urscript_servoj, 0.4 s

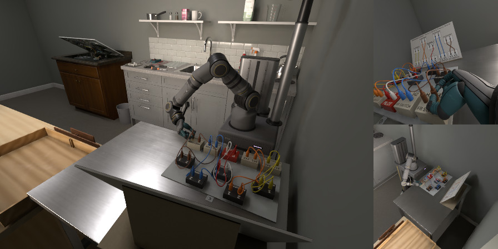R joints 37 40 -25 108 74 95 -77, 368 -155 157, 0 91 -42, 100 0 0, 2, tips 15 29 90, 16 48 92, 5 38 53. Torso joints 550. Base. Camera 1019 142 621, -78 -40 -49, -47 89 1
servoj([0.6383, 0.6974, -0.4404, 1.8926, 1.2959, 1.6657, -1.3428])
rq_move(250)
set_thumb([0.015, 0.029, 0.090])
set_index([0.016, 0.048, 0.092])
set_middle([0.005, 0.038, 0.053])
set_torso([0.550])
set_base([0.000, 0.000, 0.0000])

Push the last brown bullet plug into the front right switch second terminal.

servoj([0.6313, 0.6934, -0.4448, 1.8996, 1.2919, 1.6435, -1.3582])
rq_move(254)
set_thumb([0.017, 0.048, 0.079])
set_index([0.020, 0.030, 0.079])
set_middle([0.006, 0.037, 0.053])
